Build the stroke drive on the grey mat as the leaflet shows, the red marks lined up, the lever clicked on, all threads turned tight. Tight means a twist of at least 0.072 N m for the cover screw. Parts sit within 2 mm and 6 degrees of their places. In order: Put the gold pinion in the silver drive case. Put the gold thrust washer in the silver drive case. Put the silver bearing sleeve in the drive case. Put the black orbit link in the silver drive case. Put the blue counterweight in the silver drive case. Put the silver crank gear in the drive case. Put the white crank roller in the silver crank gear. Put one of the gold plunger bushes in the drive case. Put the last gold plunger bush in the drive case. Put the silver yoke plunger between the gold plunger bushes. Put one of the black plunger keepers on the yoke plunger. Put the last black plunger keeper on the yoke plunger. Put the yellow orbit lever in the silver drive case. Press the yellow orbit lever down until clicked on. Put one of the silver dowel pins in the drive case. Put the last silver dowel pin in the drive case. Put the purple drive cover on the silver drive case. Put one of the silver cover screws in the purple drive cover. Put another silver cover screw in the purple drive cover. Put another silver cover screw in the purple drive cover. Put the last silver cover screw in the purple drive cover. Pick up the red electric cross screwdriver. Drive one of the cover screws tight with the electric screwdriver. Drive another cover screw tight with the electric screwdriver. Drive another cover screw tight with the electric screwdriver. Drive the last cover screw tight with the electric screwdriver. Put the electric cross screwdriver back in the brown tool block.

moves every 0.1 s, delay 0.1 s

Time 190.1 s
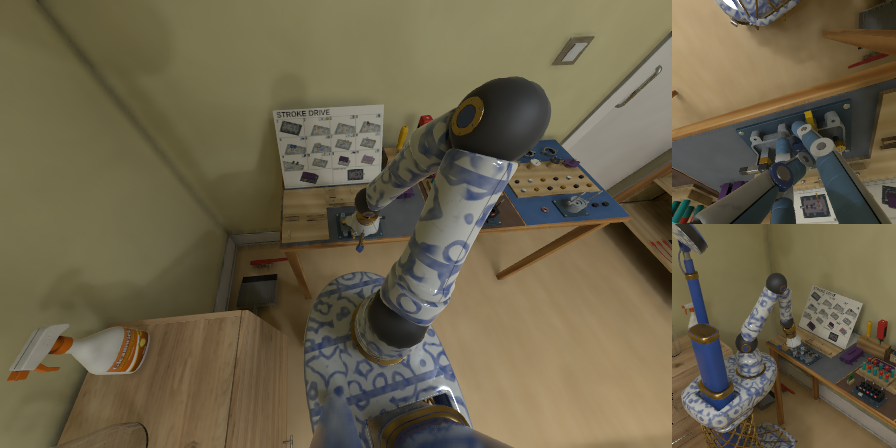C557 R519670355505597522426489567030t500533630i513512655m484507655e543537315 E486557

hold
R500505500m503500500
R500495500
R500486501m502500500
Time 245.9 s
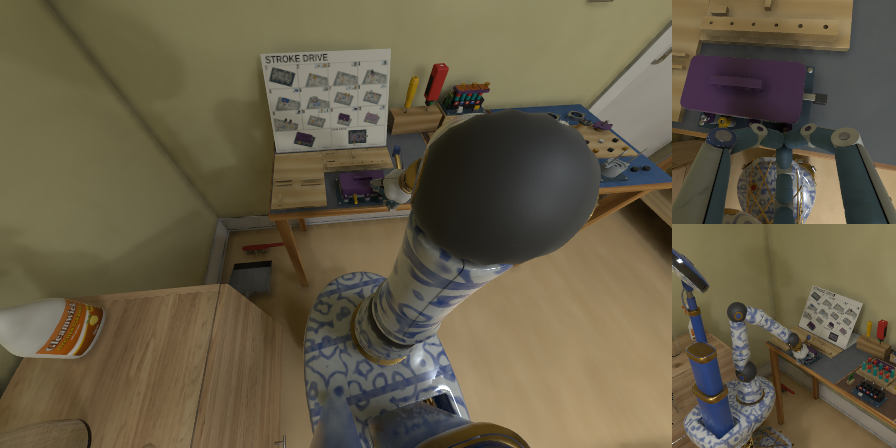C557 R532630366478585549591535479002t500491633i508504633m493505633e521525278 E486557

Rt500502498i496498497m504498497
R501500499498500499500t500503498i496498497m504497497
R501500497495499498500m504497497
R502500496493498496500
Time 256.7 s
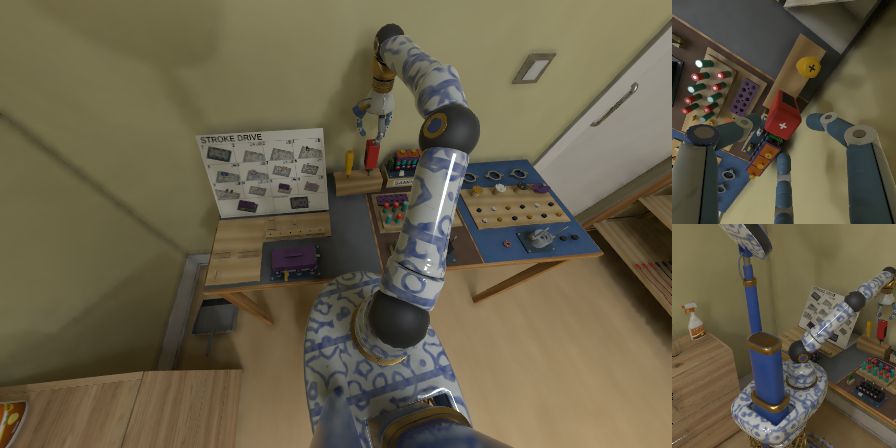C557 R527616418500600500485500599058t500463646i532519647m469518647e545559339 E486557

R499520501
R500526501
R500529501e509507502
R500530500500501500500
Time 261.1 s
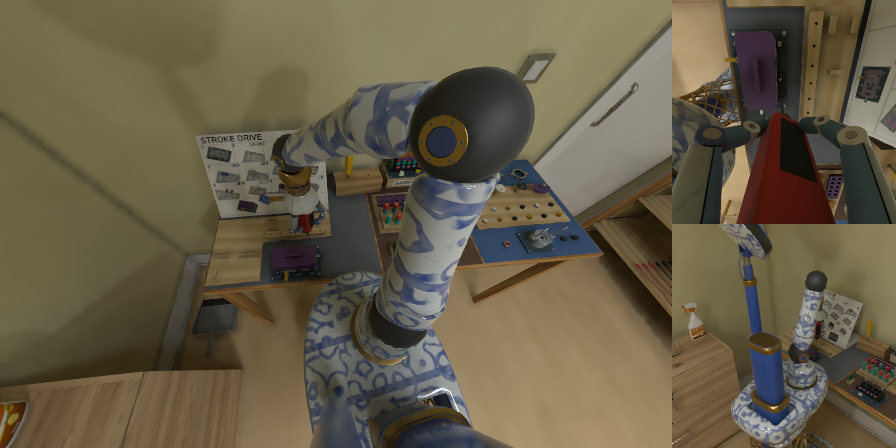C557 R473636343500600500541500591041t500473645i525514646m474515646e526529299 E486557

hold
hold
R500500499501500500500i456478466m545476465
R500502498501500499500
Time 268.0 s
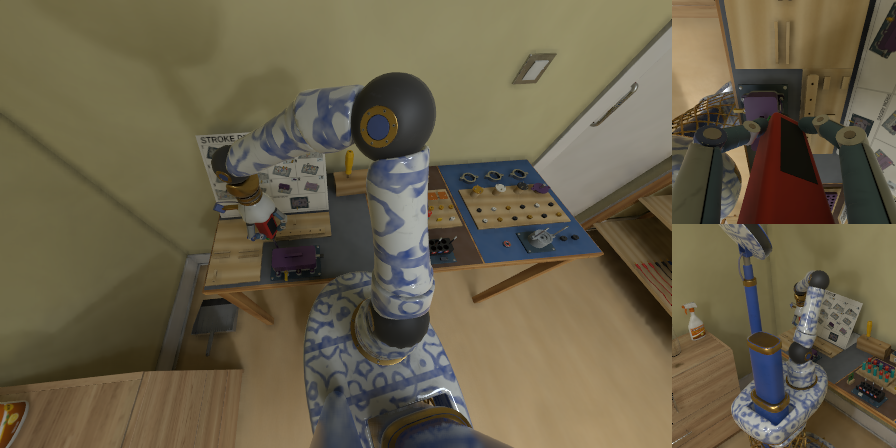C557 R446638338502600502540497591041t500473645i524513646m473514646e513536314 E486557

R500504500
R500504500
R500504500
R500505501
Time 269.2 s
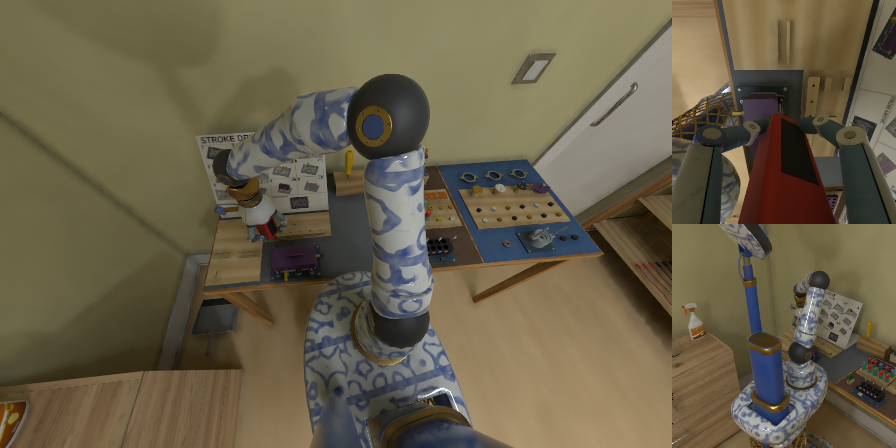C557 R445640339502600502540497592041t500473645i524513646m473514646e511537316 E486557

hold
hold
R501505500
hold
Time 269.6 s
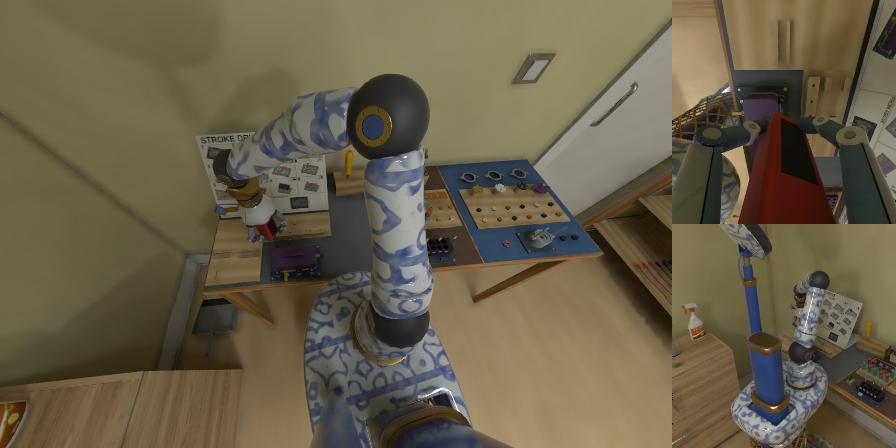C557 R445640339502600502540497592041t500473645i524513646m473514646e511537316 E486557

hold
R500505501i458477467m544475465
hold
hold
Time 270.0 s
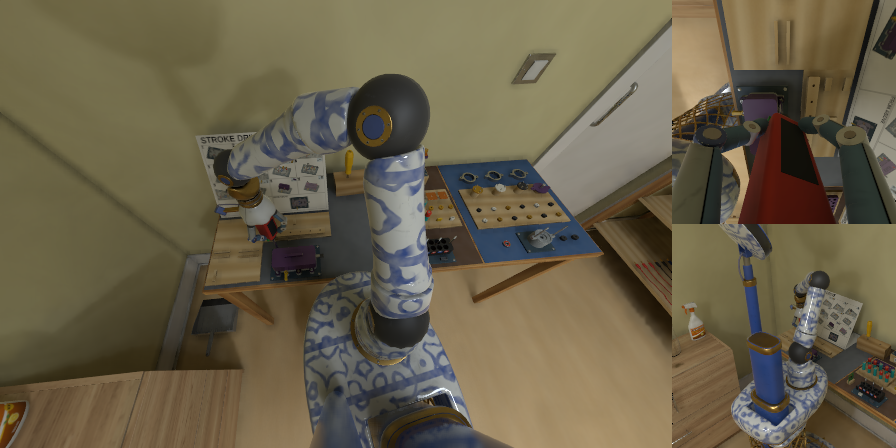C557 R445640339502600502540497592041t500473645i524513646m473514646e511537316 E486557

hold
hold
hold
R500505500
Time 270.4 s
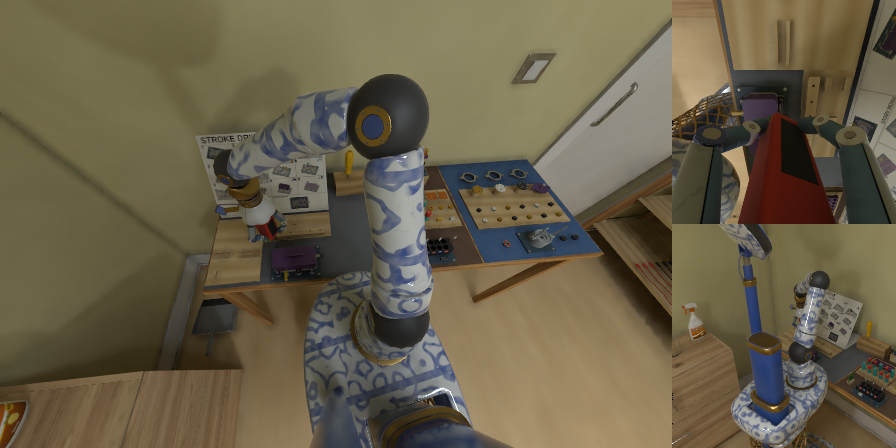C557 R445641339502600502540497592041t500473645i524513646m473514646e511537316 E486557

hold
hold
hold
hold
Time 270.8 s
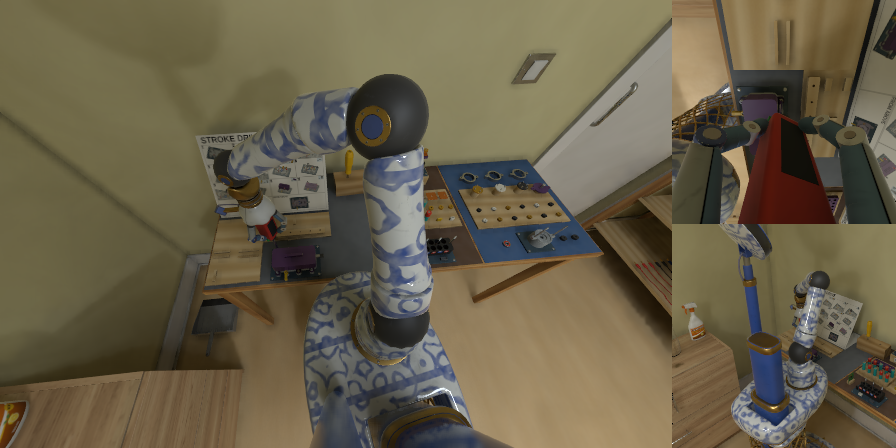C557 R445641339502600502540497592041t500473645i524513646m473514646e511537316 E486557

hold
hold
R500504500500500500500
Ri456480467m542474466
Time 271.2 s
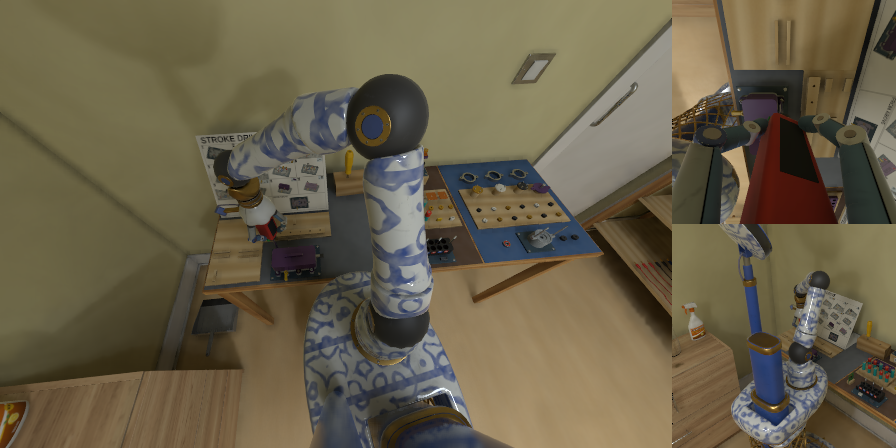C557 R445641339502600502540497592041t500473645i526512646m475515646e511537316 E486557

hold
R500504500i453482466m538471467
hold
Ri451485466m535468467
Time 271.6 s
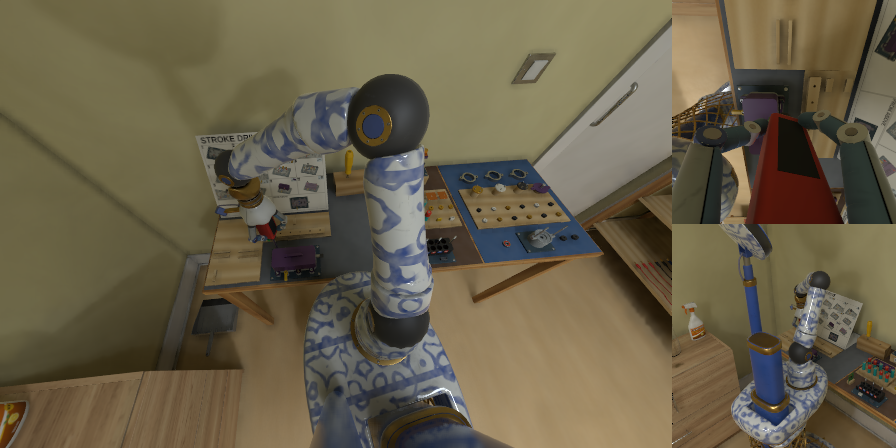C557 R445641339502600502538498592041t500474644i529510646m479519645e511538316 E486557

hold
Ri450485466m535467468
hold
Ri450486466m535466467
R500503500501501500500
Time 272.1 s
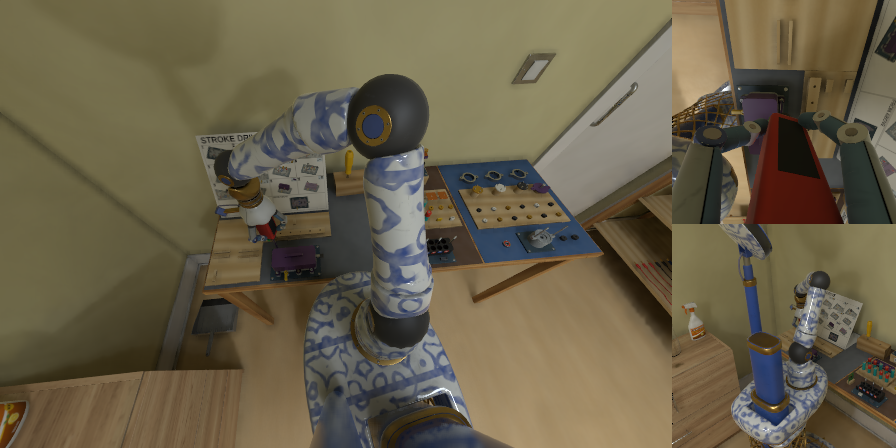C557 R445641339502600502538498593041t500474644i529510646m478518645e511538316 E486557

R500501500501496500500
R500499500500492500500t501533481i450487465m535466467
R500499500500490500500t501533481i450486464m535466467
R500498500501491500500e503501504
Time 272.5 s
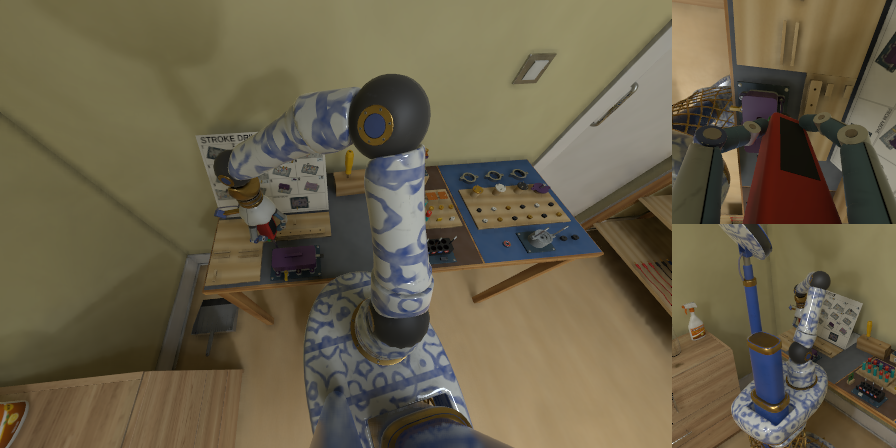C557 R445641339502600502528498596041t500473644i526513646m476515646e512538316 E486557

R501495500
R501490500500500500500i454482466m540470466
R501480499
R501469496501503501500i459475466m545477465
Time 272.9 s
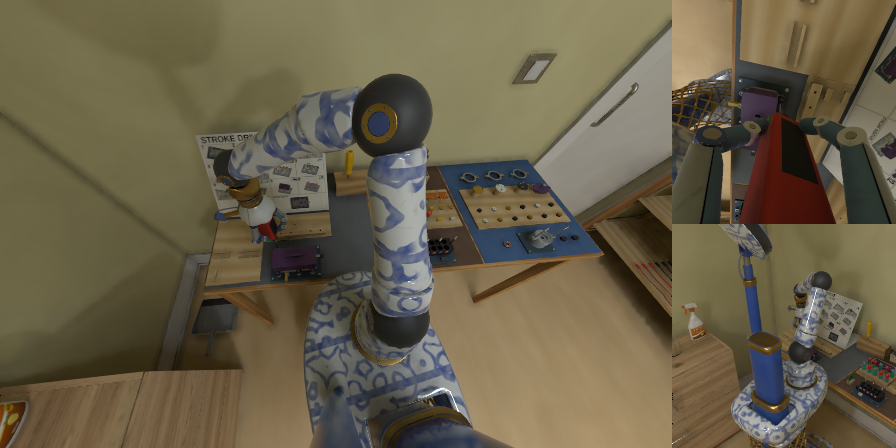C557 R446640338502600502520498598041t500473645i523515646m472512646e514538317 E486557

R502459487501506501500
R504471474500508501500i463472466m547485467
R504488463500509501500
R506500458500510500500
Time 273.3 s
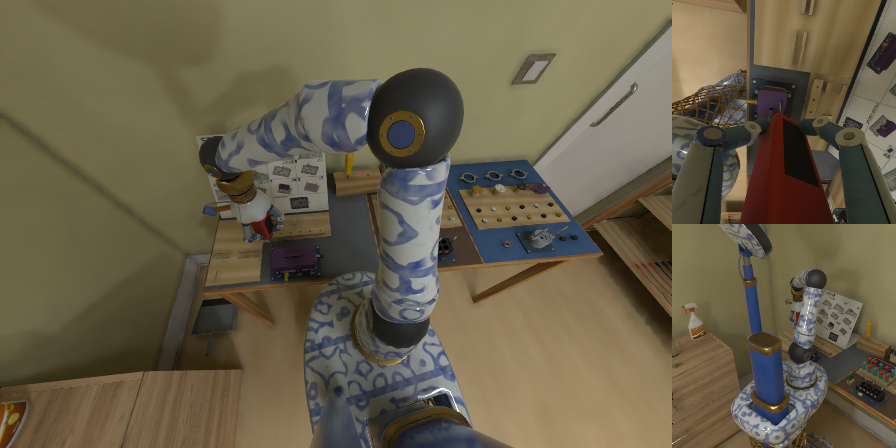C557 R446628331501600503529497596039t500474645i523515646m472508646e516532307 E486557

R506511463500509500500
R503518475500506500500i459475466m545481467
R502520488500503500500
R501516497
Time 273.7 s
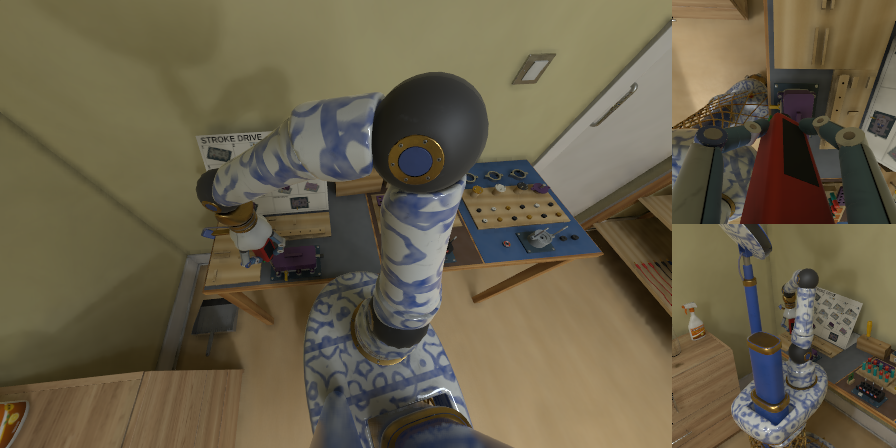C557 R448633317501600504539496592039t500474645i523515646m472509646e516528296 E486557

R500508500499501500500
hold
hold
R499500501500500499500e499504509
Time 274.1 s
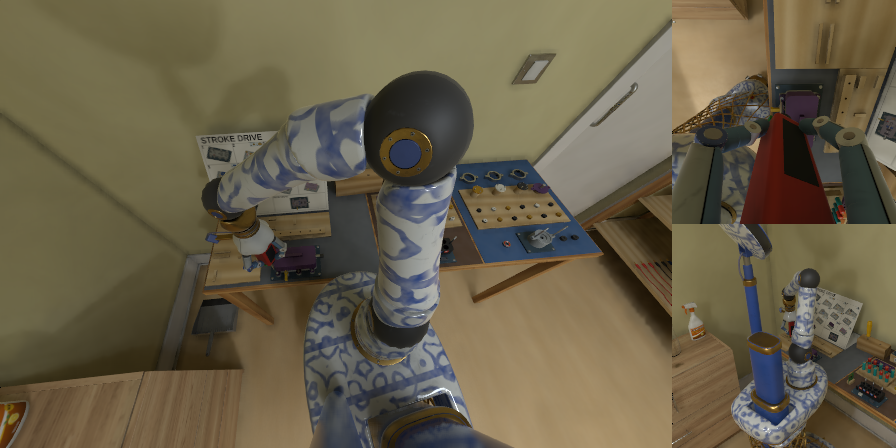C557 R448637317501600503540496591039t500474645i523515646m472509646e514529299 E486557

R498502502500500497500e496506514
R498504501e494505510
R498504500500499499500e496503506
R500503500
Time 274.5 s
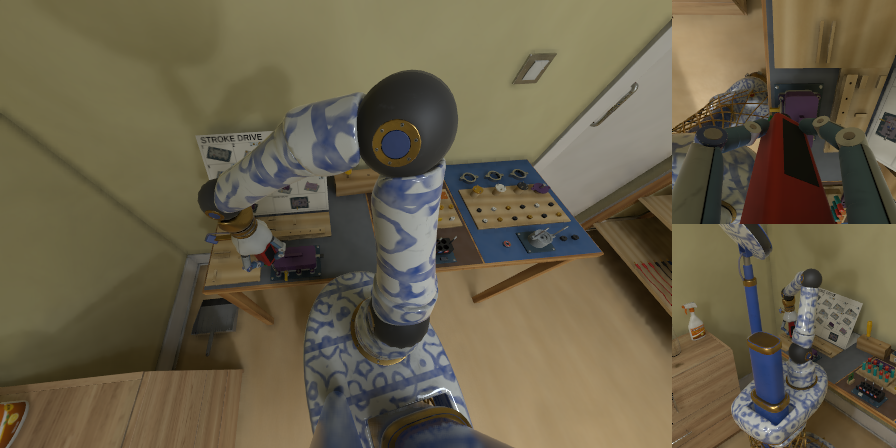C557 R448638317504600503540495591039t500474645i523515646m472509646e513531303 E486557

R500504500
R500504500
R500503500
R500505500
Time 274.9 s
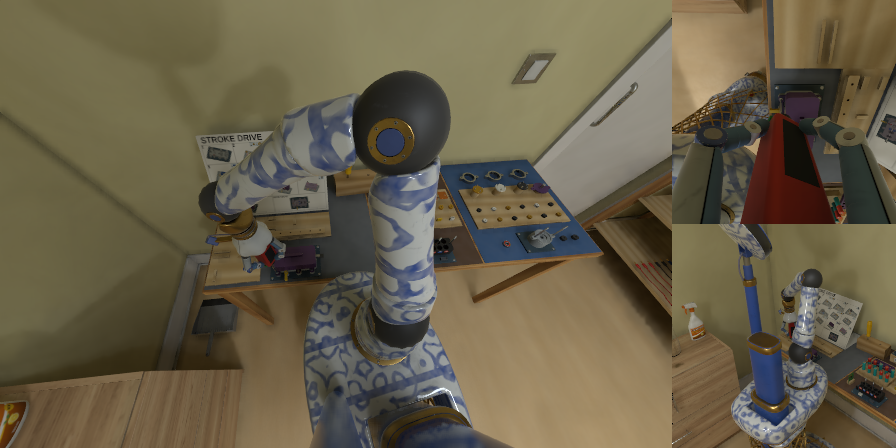C557 R447640317504600503540495592039t500474644i523515646m472509646e512532305 E486557

hold
R500505500
Ri459476465m544481467
hold
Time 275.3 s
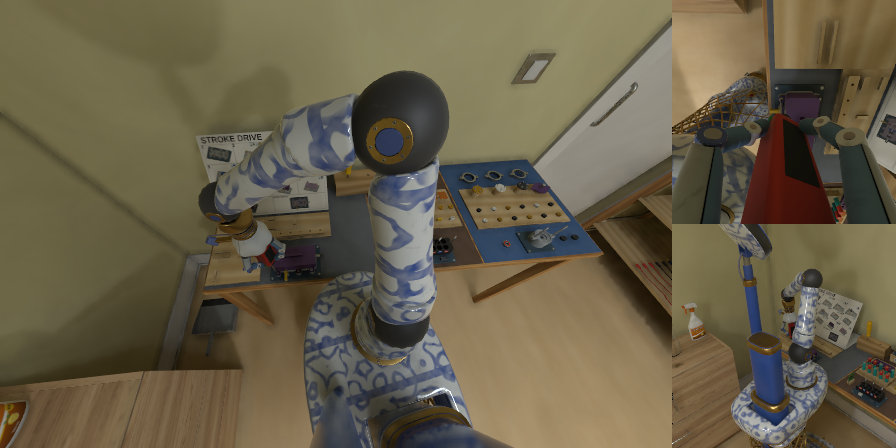C557 R447640317504600503539495592039t500474644i523515646m472509645e512532305 E486557

R501505500
R501505500
hold
hold
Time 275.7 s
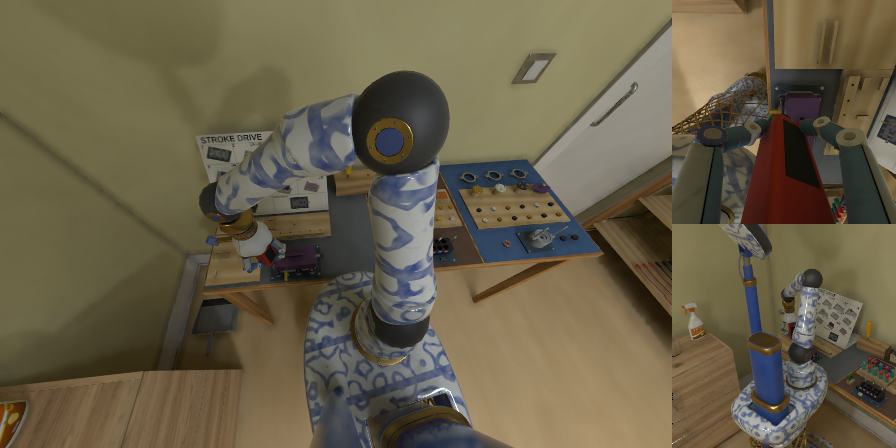C557 R447640317504600503539495592039t500474644i522516646m472508645e512532305 E486557

hold
hold
R500505500
hold
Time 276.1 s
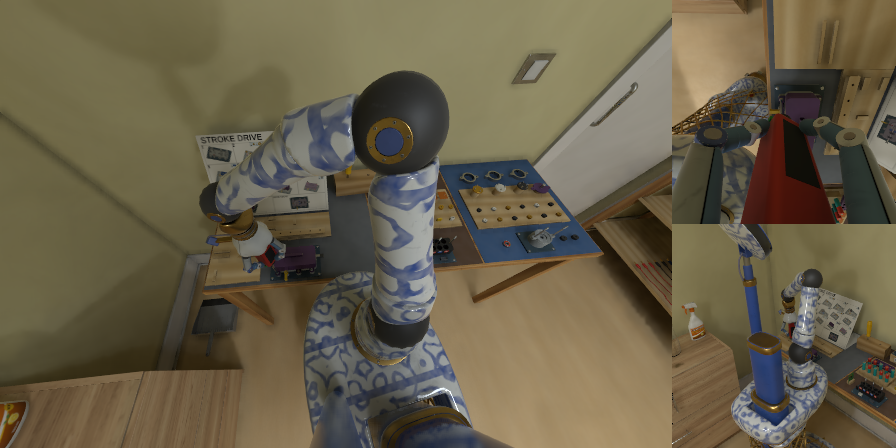C557 R447640317504600503539495592039t500474644i522516646m472508645e512532305 E486557

hold
hold
hold
hold
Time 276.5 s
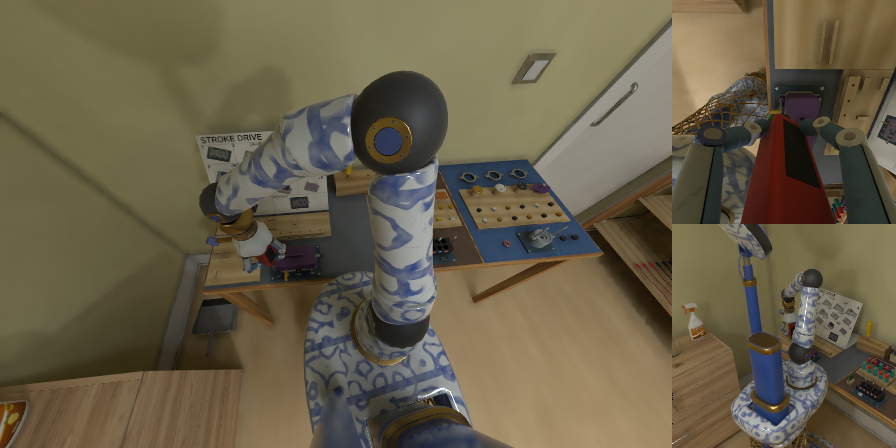C557 R447640317504600503539495592039t500474644i522516646m472508645e511532305 E486557

R501504500
hold
hold
hold
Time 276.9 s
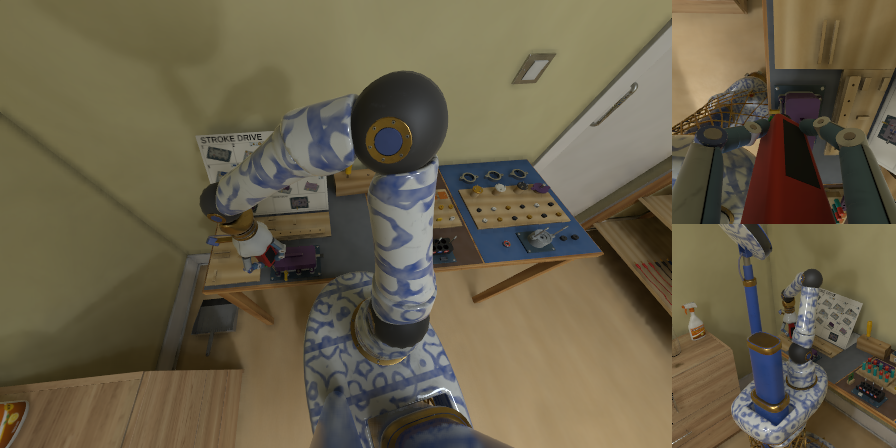C557 R447640317504600503539495592039t500474644i522516646m472508645e512532305 E486557

hold
hold
hold
R500504500
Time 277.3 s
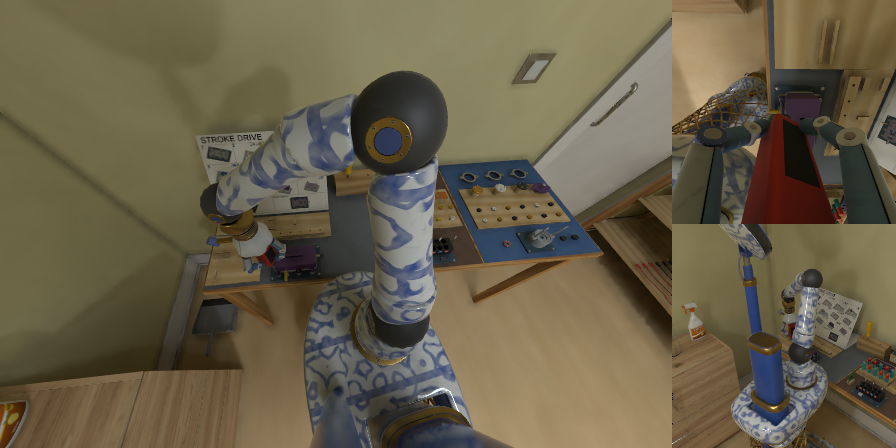C557 R447641317504600503539495592039t500474644i523515646m472509645e512532305 E486557

hold
Rt500531482i457477465m543479469
R500504501
Ri452481463m538474470
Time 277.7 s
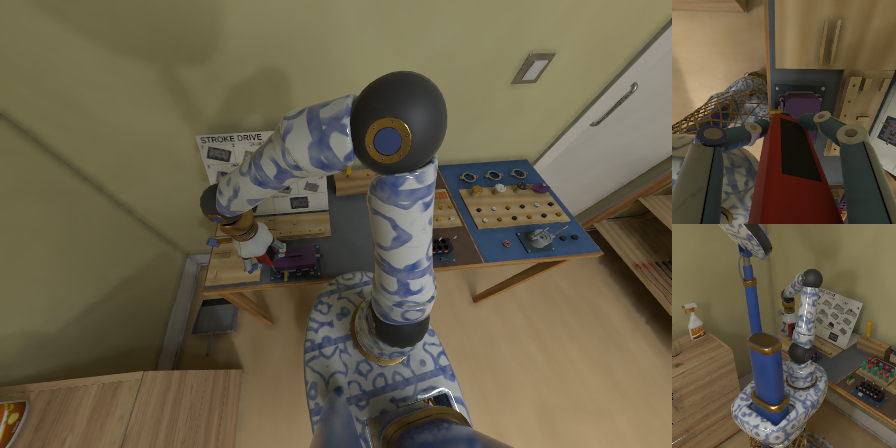C557 R447641317504600503538495592039t500475644i528512646m477513645e511532305 E486557

Ri450485464m535471470
hold
Ri448487464m534469470
hold
Rt501530483i448488464m533468470
hold
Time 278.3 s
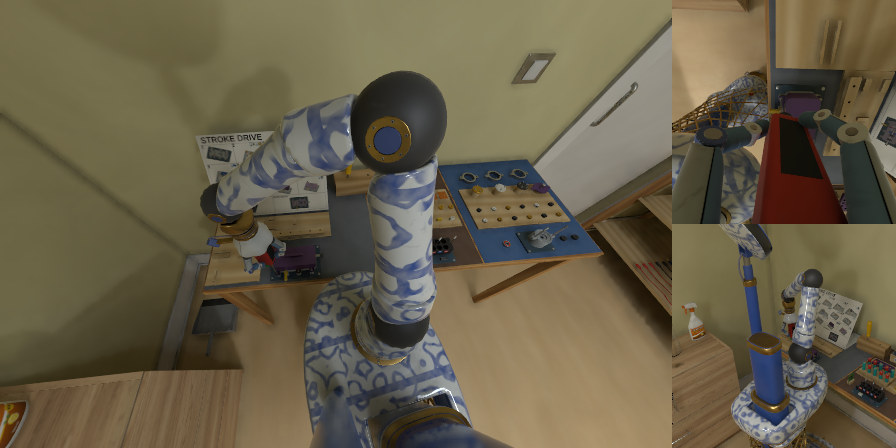C557 R448641317504600503537495593039t500475644i530510646m479515645e511532306 E486557

R499501500500499500500t501530483i447489463m533467469
R500499500500494500500
R500499500500491501500t501531483i447489463m533467469
R500498500500490500500
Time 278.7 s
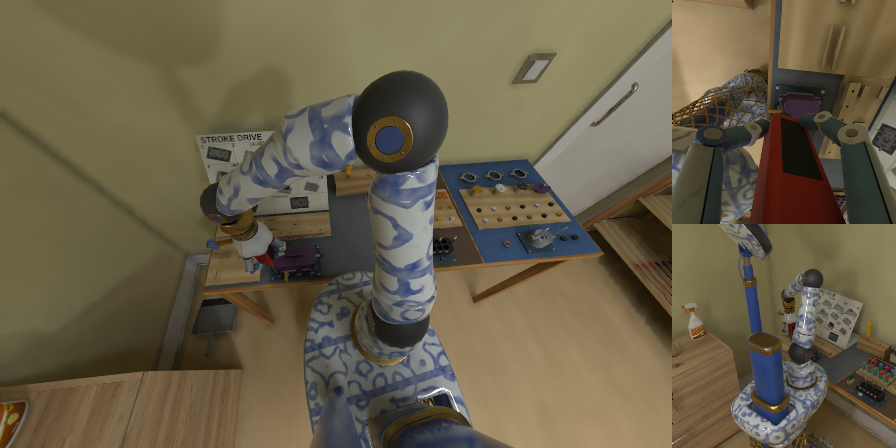C557 R448641317504600503531496595039t500475644i528512646m477513645e512532305 E486557

R500496500500495500500t501531483i448487462
R501493499
R503486498t501531482i451485462
R507480497501505500500t500532481i458475465m544481467
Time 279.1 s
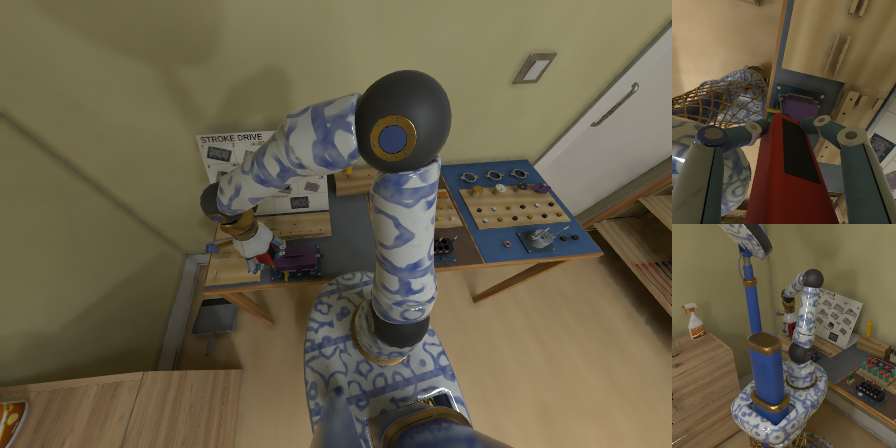C557 R448640317504600503520496598039t500475644i524515646m473509646e513532305 E486557

R519479497501507501500
R532478497501508501500
R541492499501509500500
R542500502501510500500
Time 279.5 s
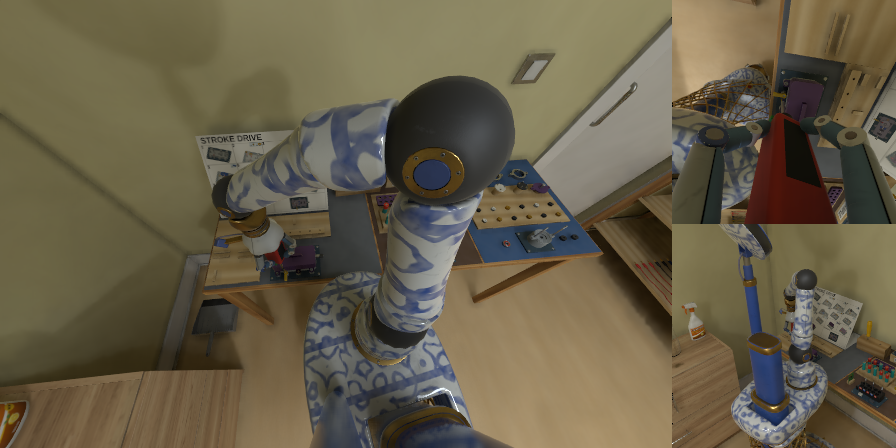C557 R457634316503600504528495596038t500476644i524515646m473507645e517527292 E486557

R540501504501509500500
R533500505501506500500
R525502507500504500500
R515504505500503500500
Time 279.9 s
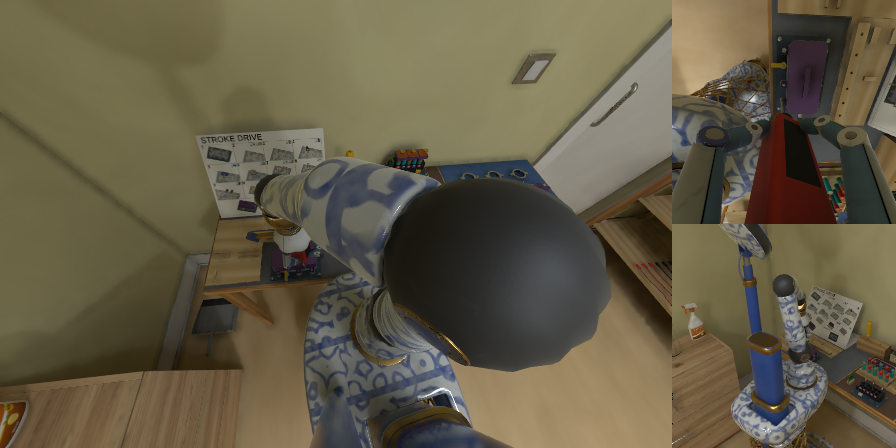C557 R473635319502600505539494592038t500476644i524515646m473507645e515526265 E486557

R507503503
R502501501
R501499499501500499500t500530482i459474466
hold
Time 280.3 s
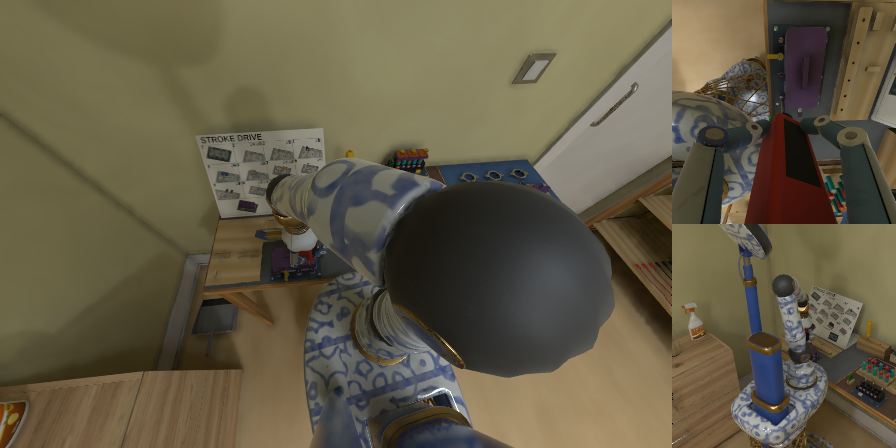C557 R476636320502600505540494591038t500476644i524515646m473507645e515526264 E486557

R500499500
R500500501499500499500
R499501501498500498500
R497503501498500497500
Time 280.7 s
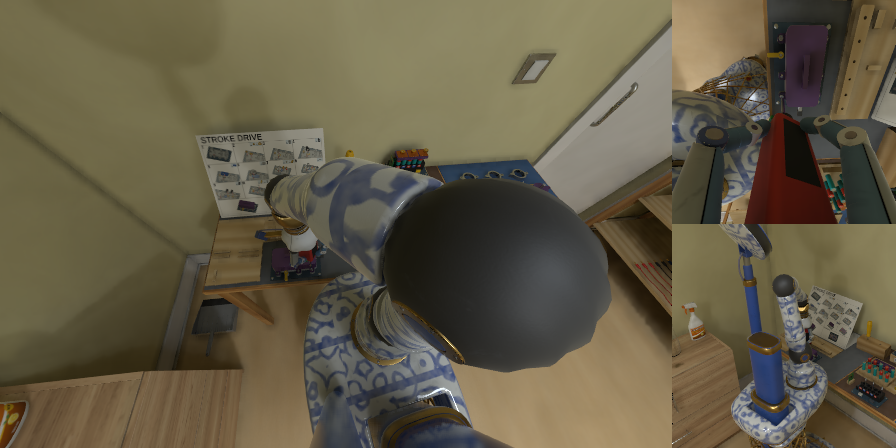C557 R476636320504600505540494591038t500475644i525515646m474507645e515526265 E486557

R497504502
R498504501499500499500
R499504500
R500504500
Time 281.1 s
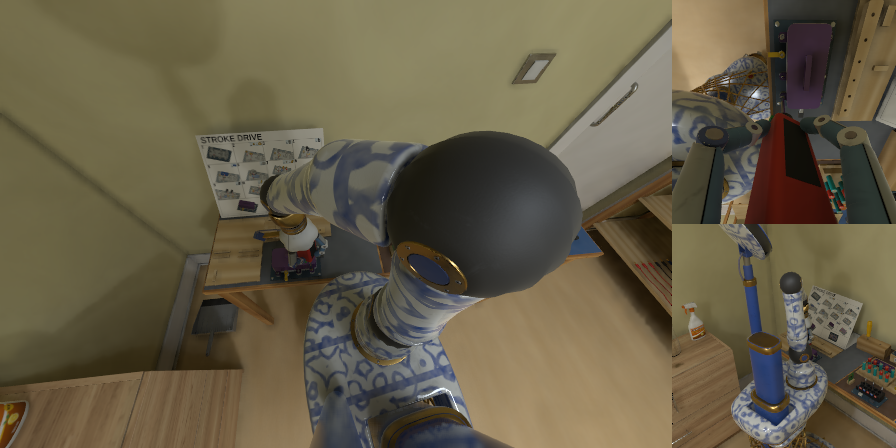C557 R475639320507600503540495591038t500475644i525515646m474507645e517525273 E486557

R500504500
R500504500
R501505500
R501506500
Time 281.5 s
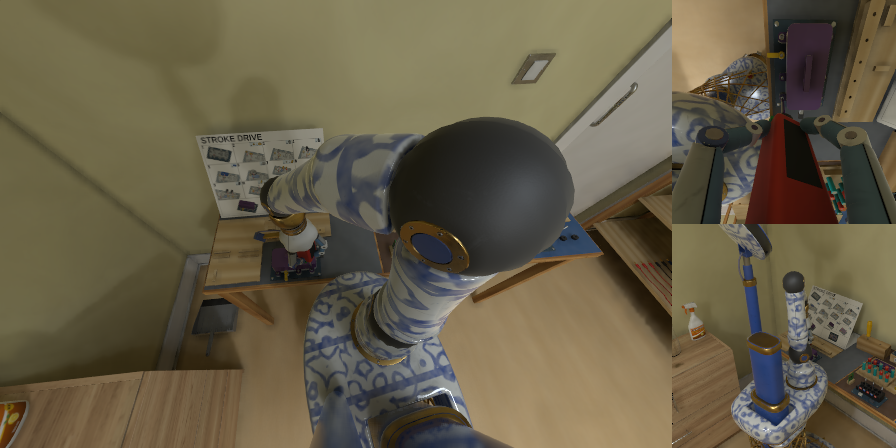C557 R475640320507600503540495591038t500476644i524515646m474507645e517525276 E486557

hold
hold
hold
hold
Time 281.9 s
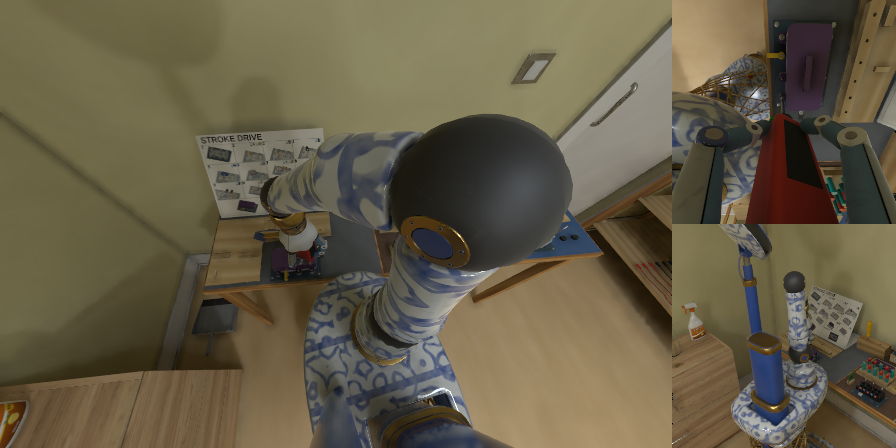C557 R475640321507600503540495591038t500476644i524515646m473507644e517525277 E486557

hold
hold
R501506499
hold
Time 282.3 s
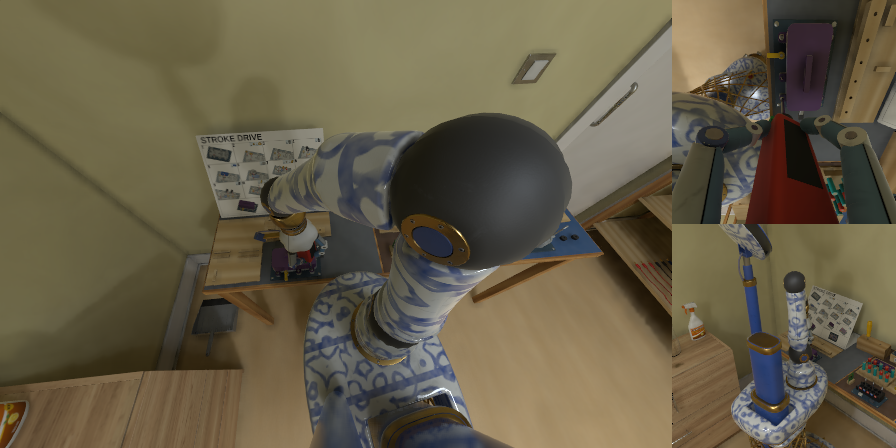C557 R475640320507600503540495591038t500476644i524515646m473507644e517525277 E486557

hold
hold
hold
hold
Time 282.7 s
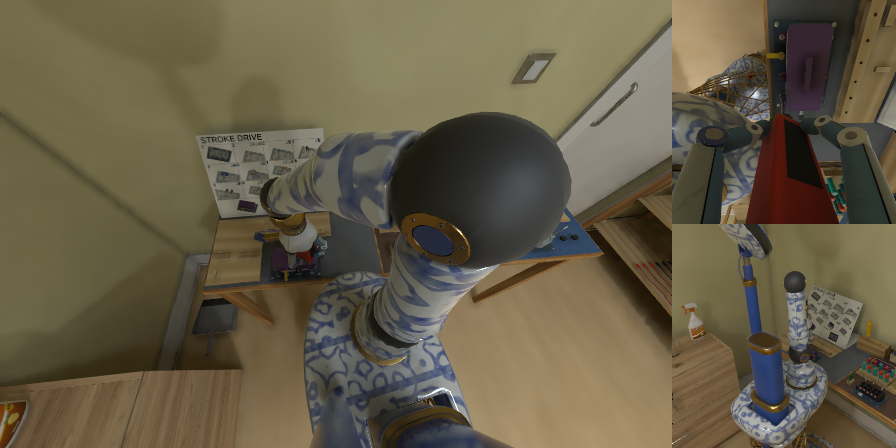C557 R475640320507600503540495591038t500476644i524515646m473507644e517525277 E486557

hold
hold
hold
hold
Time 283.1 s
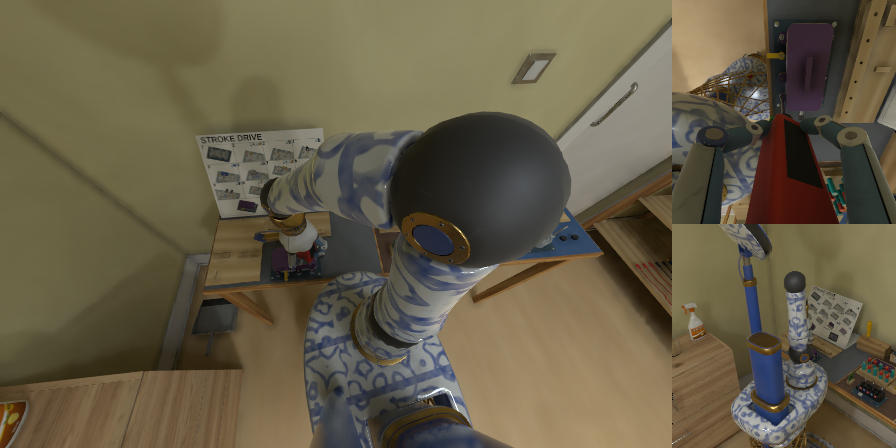C557 R475640320507600503540495591038t500476644i524515646m473507644e518525278 E486557

R502505500
hold
hold
hold
